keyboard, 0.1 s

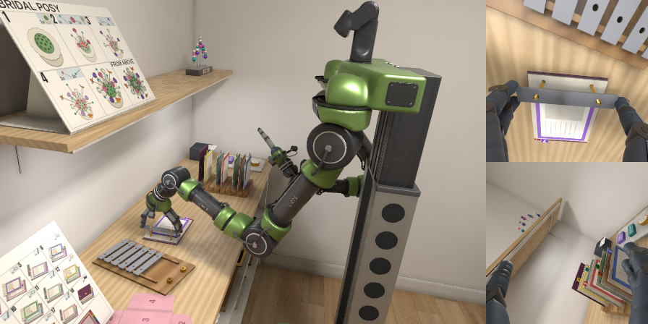R 131 467 1450, -42 -17 89, 43 83 35, 126, tips 0 -81 142, 12 79 144, -12 79 143. L -256 706 1119, 2 99 14, -98 -1 20, 126, tips 0 73 145, 12 -70 146, -12 -70 147. Base. Camera 760, 2 36 93, 100 -6 0

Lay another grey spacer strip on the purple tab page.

L> a1 x15
